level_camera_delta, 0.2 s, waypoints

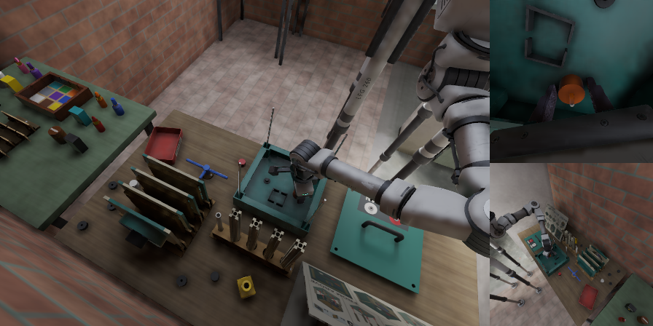R 204 723 354, 14 99 0, -7 1 100, 50. Base. Camera 748, 3 84 54, 100 -3 0

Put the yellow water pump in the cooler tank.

R500490500 B500500500
